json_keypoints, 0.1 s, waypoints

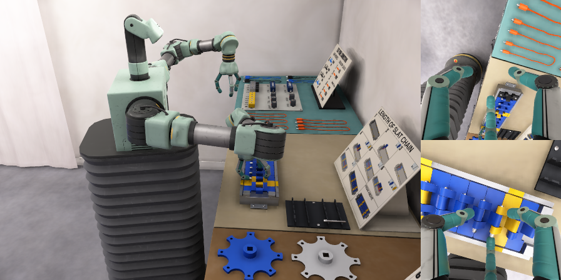R 427 -51 59, 31 3 -95, -39 -91 -15, 67, tips 0 -41 143, 35 20 143, -37 21 143. L 388 464 213, 0 0 -100, 83 56 0, 72, tips 0 44 146, 38 -22 147, -38 -22 146. Base. Camera 173 -1205 807, 6 89 -45, 100 -9 -4
{"right": {"points": [390.1, -54.1, 173.4, 443.8, -11.0, 66.0, 410.3, -90.1, 52.7], "thumb": [0.0, -41.2, 143.2], "index": [35.3, 20.3, 143.0], "middle": [-37.0, 20.9, 143.0]}, "left": {"points": [388.3, 464.1, 333.4, 425.9, 489.9, 213.2, 349.8, 438.0, 213.5], "thumb": [0.0, 43.9, 146.1], "index": [38.5, -22.4, 146.8], "middle": [-37.8, -21.9, 146.2]}, "base": [0.0, 0.0, 0.000]}

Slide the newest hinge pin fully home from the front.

{"right": {"points": [394.5, -55.7, 173.6, 446.2, -13.1, 65.5, 414.1, -90.5, 52.8], "thumb": [0.0, -41.2, 142.6], "index": [35.7, 20.3, 143.0], "middle": [-35.4, 20.9, 142.8]}, "left": {"points": [388.7, 465.0, 333.1, 426.3, 490.5, 212.8, 349.9, 438.4, 213.4], "thumb": [0.0, 44.1, 146.2], "index": [38.2, -22.4, 146.8], "middle": [-37.3, -21.6, 146.2]}, "base": [0.1, -0.3, 0.001]}
